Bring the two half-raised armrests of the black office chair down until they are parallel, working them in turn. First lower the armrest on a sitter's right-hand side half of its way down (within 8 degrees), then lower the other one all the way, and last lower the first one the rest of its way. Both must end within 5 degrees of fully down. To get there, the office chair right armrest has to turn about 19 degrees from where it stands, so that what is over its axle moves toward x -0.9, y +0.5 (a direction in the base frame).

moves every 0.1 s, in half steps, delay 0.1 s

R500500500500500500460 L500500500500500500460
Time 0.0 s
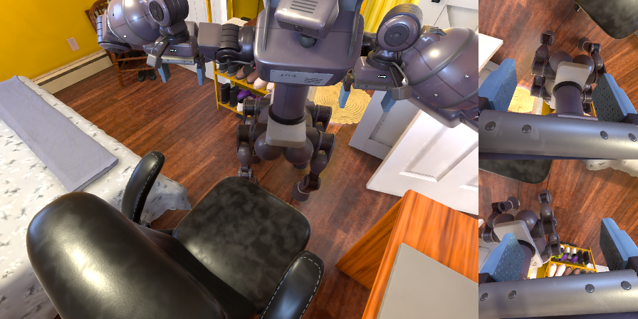C550 R459592401500600500401499516094e397579451 L576594373501600500401500517094e645588339

R496502494500502500460 L498500494500500500460
R490506484500504500460 L492502484498502500460e504496502
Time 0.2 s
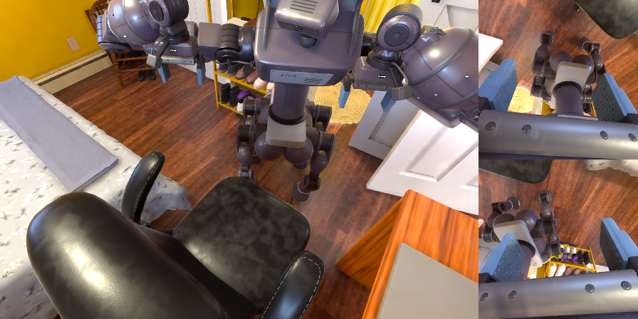C550 R458592401499600500401499516089e397579451 L576594372500600500401500517087e645588339

R478512466498510500460 L482506464496506502460e510486504
R463520448496516502460 L471508444496508502460e514478506
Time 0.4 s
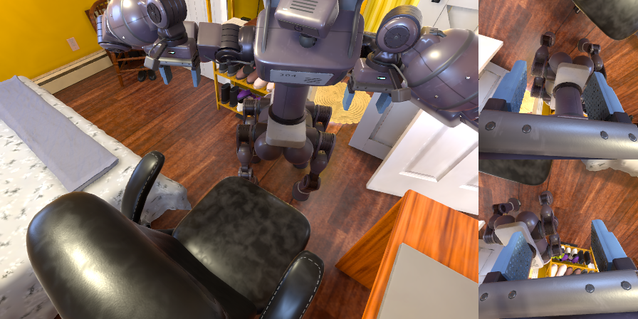C550 R457593398500600500402500519059e397579451 L574594369500600499402500519056e646586339

R449530431496520502460 L461512422494510502460e512472506
R441538419496524502460 L455512408492514504460e508462506
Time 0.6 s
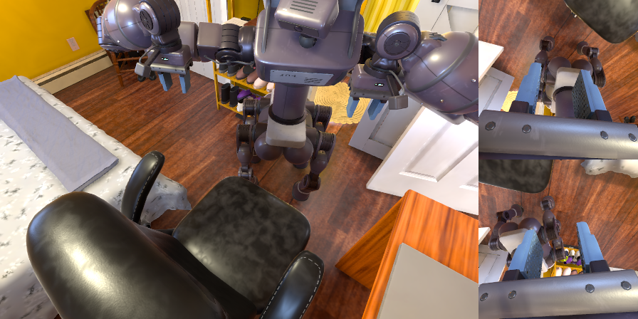C550 R452596391499600499403499526029e397579451 L570596361500600498402500522026e647584340

R439546415494526502471 L453514404490516504500e502458504
R441554413494528502500 L451518401490514504500e494458500
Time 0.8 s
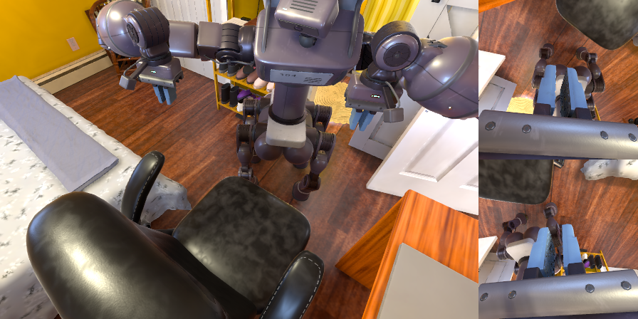C550 R446601382498600498406499535000e397578450 L566597352498600495404500528000e647580340

R443562417494528502500 L449520401490514504500e484472494
R447568425494528502500 L451520401492514506500e474498488
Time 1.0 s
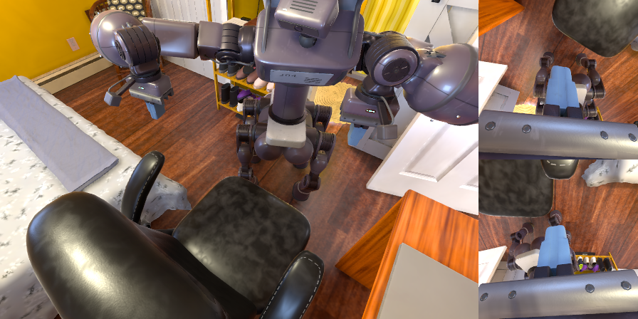C550 R440607374498600496410499544000e397576448 L560599341497600492405499532000e646576340

R453572432494526502500 L451522403492516506500e466516484
R461572444494522502500 L451524403490516504500
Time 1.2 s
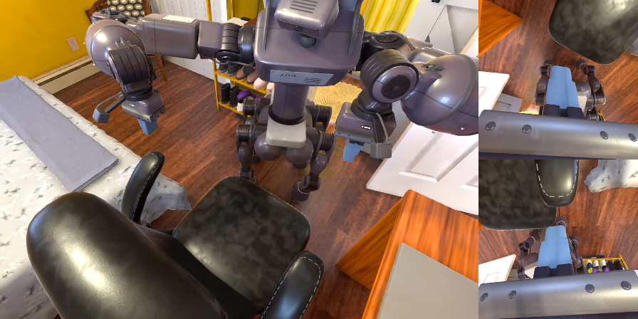C550 R435614366496600495415500553000e398574446 L555602331494599490407498537000e642578338

R472558460494516502500 L451526405490514504500
R482540476496512502500 L451530405490514504500
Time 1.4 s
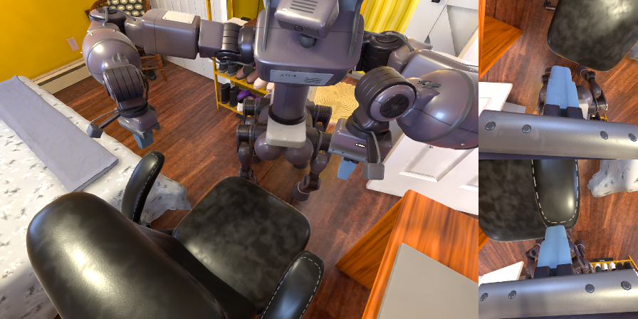C550 R431621362495600494418500558000e398572444 L550604321493599487409499542000e638580336

R492520488 L451534405490514504500
R498508496 L451538407490516504500
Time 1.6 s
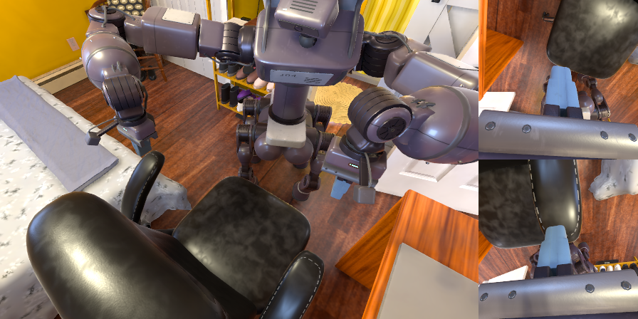C550 R430623361495600493420500560000e399571443 L546608311491598484412499547000e633583334

L451542409492516504500
L453546410492514506500
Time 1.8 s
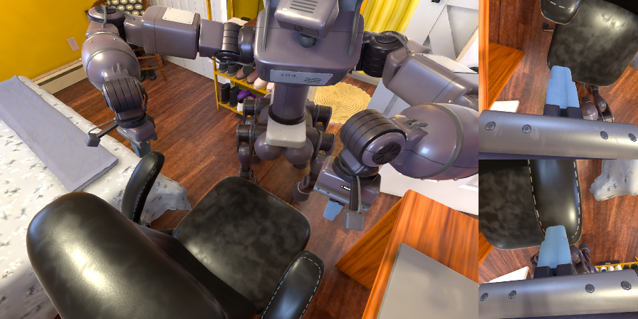C550 R430624361495600493420500560000e399571443 L541612302489598482415499552000e628585333

L455548418492514506500
L461546428492512504500
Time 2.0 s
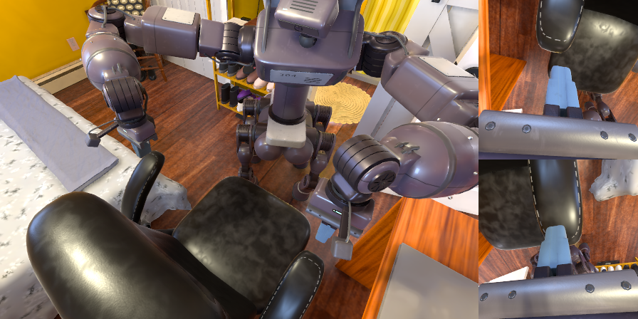C550 R430624361495600493420500560000e399571443 L536617293486597481417499556000e623588332

L471538446492510502500
L482528466494506502500
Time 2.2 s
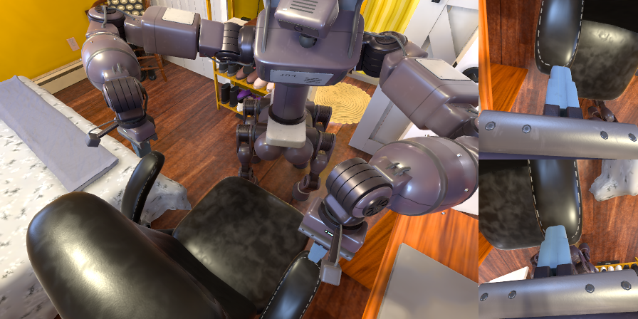C550 R430624361495600493420500560000e399571443 L533621287485597479419500559000e619590332

L490516484
L494506494
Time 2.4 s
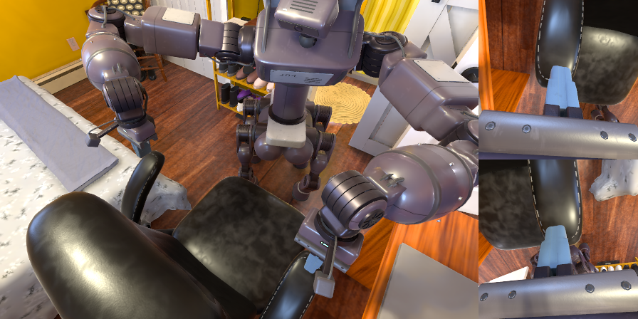C550 R430624361495600493420500560000e399571443 L532623285484596478420500560000e618591331

hold
hold
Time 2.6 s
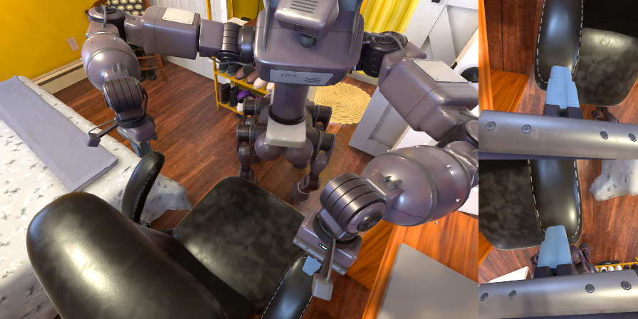C550 R430624361495600493420500560000e399571443 L532623285484596478420500560000e617591331

L500502500
L500514498
L500530498
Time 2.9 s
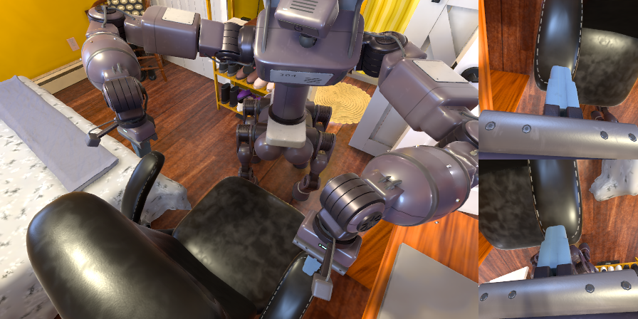C550 R430624361495600493420500560000e399571443 L532623285484596478420500560000e617591331

L500542498
L502544502
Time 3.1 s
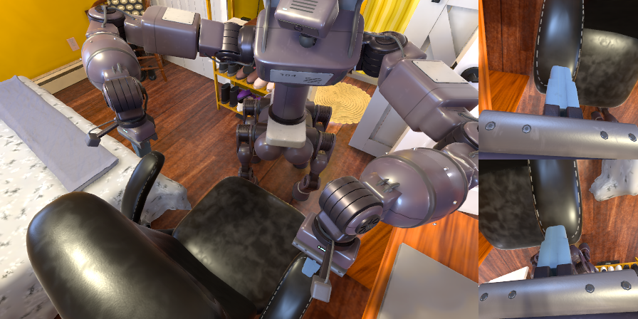C550 R430624361495600493420500560000e399571443 L532627284484596478420500560000e617594332

L510540514
L520538526
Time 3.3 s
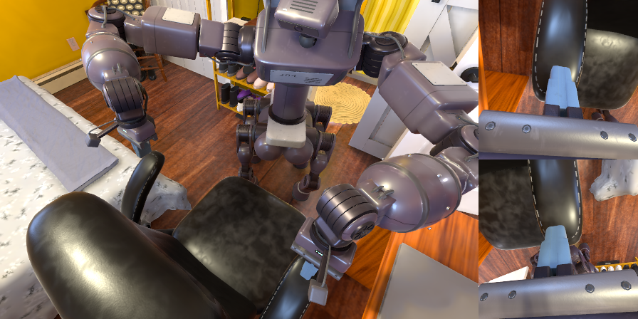C550 R430624361495600493420500560000e399571443 L532631285483596477420500560000e619595332

L532550542
L541558554
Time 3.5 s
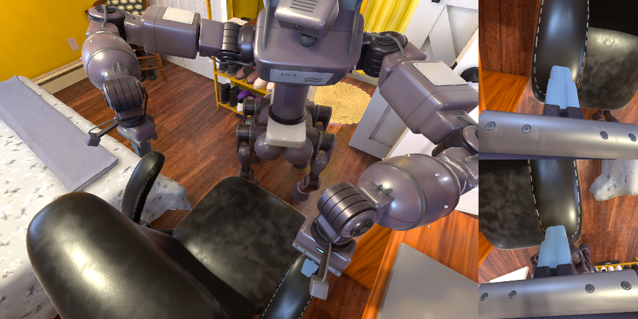C550 R431623361495600493420500560000e399571443 L534633288483596477420500560000e623597333

L545566556
L541564552
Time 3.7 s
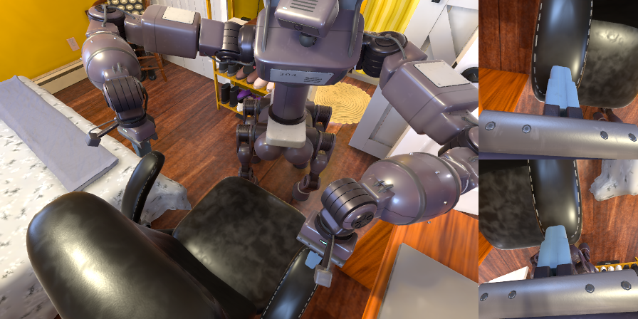C550 R430624361495600493420500560000e399571443 L539638294484596478420500560000e630599334

L532554540
L522542528
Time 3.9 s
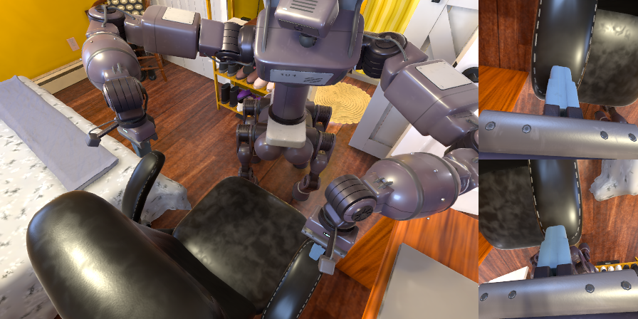C550 R430624361495600493420500560000e399571443 L543644299484596478420500560000e634602336

L512526514
hold
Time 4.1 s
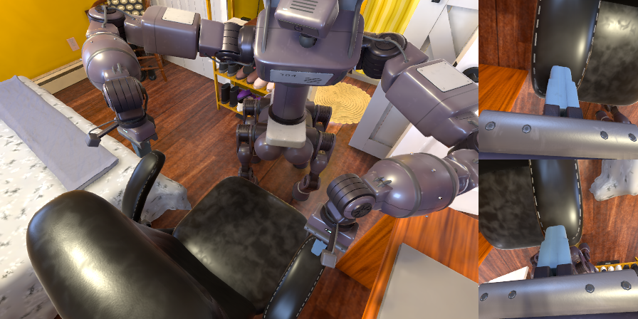C550 R430624361495600493420500560000e399571443 L545647302483596478420500560000e636603337

hold
hold
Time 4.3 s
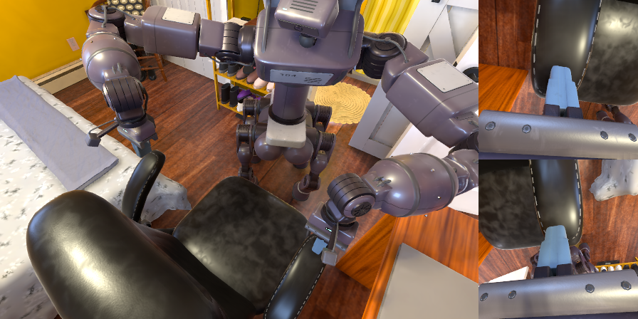C550 R430624361495600493420500560000e399571443 L545647302483596478420500560000e636603337

R500514502500502500500 L500502498
R500528504 L500496498
R500540504500502500500 L500492498
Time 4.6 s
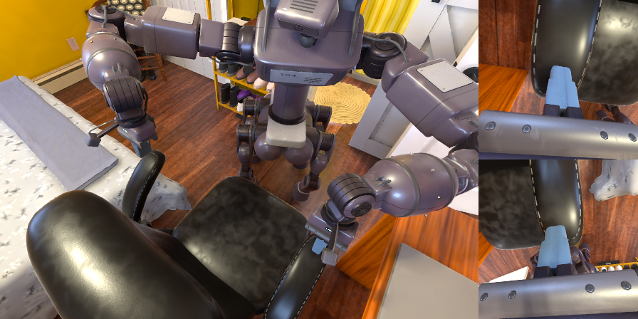C550 R431625361495600493420500561000e399571443 L545647302483596478420500560000e636603337

R500540502 L500488498
R504540506 L500490500
